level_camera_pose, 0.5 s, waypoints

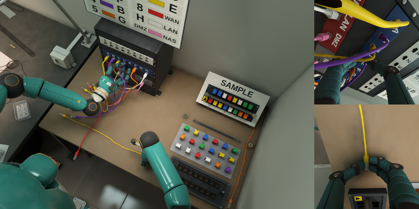R 0 1155 289, -1 100 -1, 43 1 90, 8, tips 0 -13 144, 12 12 145, -12 12 145. L -121 968 652, 51 -5 86, -51 -82 26, 11, tips 0 5 145, 12 -13 143, -12 -33 146. Base. Camera 1171, 3 90 43, 100 -3 0
R500789322499600499543501590008t500500500i500500500m500500500 L470742413551495586449418526011t500500500i500500500m500500500 B500500500

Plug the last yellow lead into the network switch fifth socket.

R500789322499600499543501590000t500506497i500495498m500496498 L469742412552495586449418526052t500530500i500479504m500504500
